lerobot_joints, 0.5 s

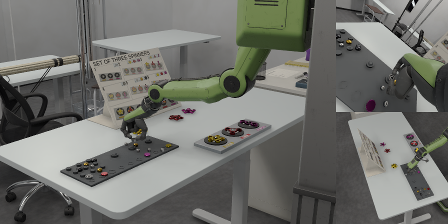R joints 19 1 62 -44 3, 588 -170 46, 0 1 -100, 100 -5 0, 8, tips 17 31 107, 18 62 108, 7 45 64, -10 42 58. Torso joints 883. Camera -287 1113 668, 47 -82 -32, -87 -50 0
{"j1.pos": 18.9, "j2.pos": 1.4, "j3.pos": 62.2, "j4.pos": -44.3, "j5.pos": 3.1, "grip.pos": 8, "thumb_x.pos": 17.3, "thumb_y.pos": 30.7, "thumb_z.pos": 106.5, "index_x.pos": 18.3, "index_y.pos": 62.4, "index_z.pos": 107.6, "middle_x.pos": 6.7, "middle_y.pos": 44.6, "middle_z.pos": 64.5, "ring_x.pos": -9.9, "ring_y.pos": 41.6, "ring_z.pos": 57.9, "t1.pos": 883.4}

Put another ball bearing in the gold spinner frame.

{"j1.pos": 2.2, "j2.pos": 10.4, "j3.pos": 85.7, "j4.pos": -52.2, "j5.pos": 18.3, "grip.pos": 0, "thumb_x.pos": 17.4, "thumb_y.pos": 33.6, "thumb_z.pos": 105.0, "index_x.pos": 18.9, "index_y.pos": 58.6, "index_z.pos": 106.0, "middle_x.pos": 6.7, "middle_y.pos": 44.1, "middle_z.pos": 65.1, "ring_x.pos": -9.9, "ring_y.pos": 41.6, "ring_z.pos": 57.9, "t1.pos": 883.5}
